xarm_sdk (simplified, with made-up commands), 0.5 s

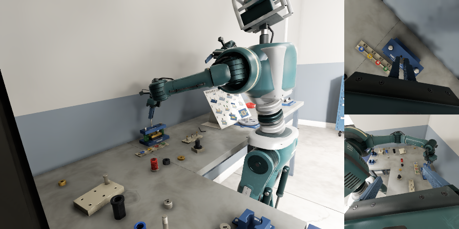R 358 -106 467, -5 90 -44, 99 11 11, 110. L 604 243 168, 26 16 -95, 51 -86 -1, 12. Base. Camera -344 925 461, 72 -65 -24, -69 -72 -8
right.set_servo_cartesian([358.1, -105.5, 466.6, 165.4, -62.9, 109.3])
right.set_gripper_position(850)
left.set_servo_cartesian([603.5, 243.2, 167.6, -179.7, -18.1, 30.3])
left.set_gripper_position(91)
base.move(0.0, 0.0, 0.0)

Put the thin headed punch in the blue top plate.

right.set_servo_cartesian([358.4, -105.5, 466.5, 165.5, -62.9, 109.3])
left.set_servo_cartesian([607.9, 244.6, 152.0, -179.8, -17.6, 30.4])
left.set_gripper_position(0)
base.move(-0.1, -0.1, 0.0)
